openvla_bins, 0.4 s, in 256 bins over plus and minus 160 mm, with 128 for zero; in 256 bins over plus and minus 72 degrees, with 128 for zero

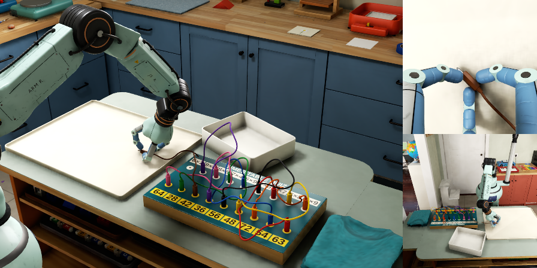R -173 57 1657, -42 65 63, 78 61 -11, 22, tips 0 -20 132, 17 9 131, -17 8 131. Base. Camera 1669, -2 -87 -49

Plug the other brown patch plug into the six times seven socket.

128 125 126 128 128 128 0 128 135 124 119 123 122 136 123 122 128 128 128
